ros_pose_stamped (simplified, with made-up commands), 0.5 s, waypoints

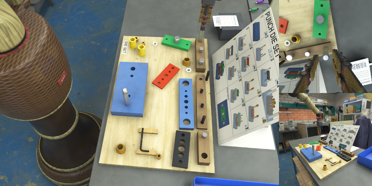R 710 409 1019, 0 0 -100, -1 100 0, 36. Base. Camera 713 -472 1774, -19 51 -84, 96 28 -5
pose: {position: {x: 0.7101, y: 0.4089, z: 1.0191}, orientation: {x: 0.005, y: -1.000, z: 0.002, w: 0.000}}
gripper: {position: 0.0364}
base: {forward: 0.0000, left: 0.0000, turn_left: 0.000}

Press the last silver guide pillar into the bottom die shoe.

pose: {position: {x: 0.7106, y: 0.4085, z: 0.9761}, orientation: {x: 0.005, y: -1.000, z: -0.001, w: -0.001}}
gripper: {position: 0.0094}
base: {forward: 0.0002, left: 0.0000, turn_left: 0.000}
